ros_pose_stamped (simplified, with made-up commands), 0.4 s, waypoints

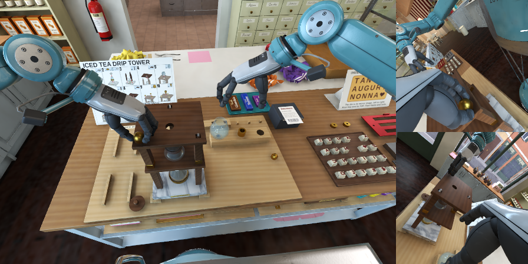R 466 -159 1122, 0 0 -100, 26 97 0, 90, tips 15 -7 124, 23 96 127, 7 100 125. L 388 111 1106, 0 -2 -100, 5 100 -2, 19, tips 16 -30 123, 23 -63 125, 6 -64 125. Base. Camera 118 -7 1442, 63 -6 -78, -10 -100 0
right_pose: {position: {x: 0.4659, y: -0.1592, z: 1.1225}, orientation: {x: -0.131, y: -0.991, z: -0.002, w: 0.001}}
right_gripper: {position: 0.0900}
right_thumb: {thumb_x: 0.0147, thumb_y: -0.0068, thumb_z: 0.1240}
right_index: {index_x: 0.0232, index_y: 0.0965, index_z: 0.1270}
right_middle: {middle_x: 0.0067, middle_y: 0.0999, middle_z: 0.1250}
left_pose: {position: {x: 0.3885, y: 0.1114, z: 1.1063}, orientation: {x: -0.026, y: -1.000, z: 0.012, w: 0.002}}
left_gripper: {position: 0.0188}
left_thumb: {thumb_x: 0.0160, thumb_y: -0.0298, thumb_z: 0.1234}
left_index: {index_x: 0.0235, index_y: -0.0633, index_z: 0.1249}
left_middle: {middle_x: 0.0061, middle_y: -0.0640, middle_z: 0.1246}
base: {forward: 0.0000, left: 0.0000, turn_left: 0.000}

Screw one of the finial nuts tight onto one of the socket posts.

right_pose: {position: {x: 0.4662, y: -0.1589, z: 1.1220}, orientation: {x: -0.131, y: -0.991, z: -0.002, w: 0.002}}
right_gripper: {position: 0.0903}
right_thumb: {thumb_x: 0.0148, thumb_y: -0.0063, thumb_z: 0.1243}
right_index: {index_x: 0.0243, index_y: 0.1002, index_z: 0.1251}
right_middle: {middle_x: 0.0067, middle_y: 0.0997, middle_z: 0.1250}
left_pose: {position: {x: 0.3885, y: 0.1105, z: 1.1067}, orientation: {x: -0.453, y: -0.891, z: 0.012, w: 0.005}}
left_gripper: {position: 0.0042}
left_thumb: {thumb_x: 0.0160, thumb_y: -0.0391, thumb_z: 0.1212}
left_index: {index_x: 0.0226, index_y: -0.0585, index_z: 0.1238}
left_middle: {middle_x: 0.0060, middle_y: -0.0586, middle_z: 0.1227}
base: {forward: -0.0002, left: -0.0001, turn_left: 0.000}
